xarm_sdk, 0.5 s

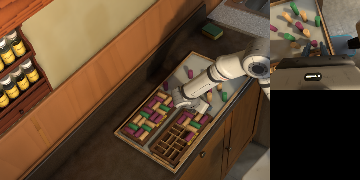R 458 51 958, -1 -61 -79, -100 3 -1, 33. Base. Camera -170 787 2174, 56 -36 -74, -66 -74 -14
arm.set_servo_cartesian([457.8, 50.6, 958.5, -179.3, -37.8, -92.2])
arm.set_gripper_position(253)
base.move(0.0, 0.0, 0.0)

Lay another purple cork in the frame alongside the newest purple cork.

arm.set_servo_cartesian([458.1, 50.7, 958.8, -179.3, -37.8, -92.2])
arm.set_gripper_position(121)
base.move(0.1, 0.0, 0.0)
